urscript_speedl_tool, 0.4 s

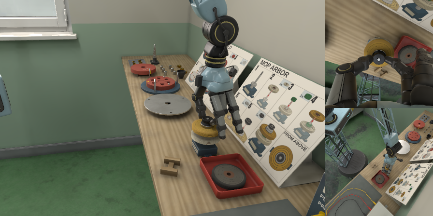R 159 388 705, -1 100 1, 54 1 -84, 29, tips 0 -27 175, 30 107 171, 0 25 178, -30 95 176. Base. Camera 1372, 1 45 89, 100 -2 0

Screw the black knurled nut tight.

speedl(in_tool([0.000, 0.000, 0.000, 0.00, 0.01, 1.99]), a=5)
rq_move(232)
set_thumb([0.000, 0.000, 0.000])
set_index([0.000, 0.000, 0.000])
set_middle([0.000, 0.000, 0.000])
set_ring([0.000, 0.000, 0.000])
set_base([0.000, 0.000, 0.000])
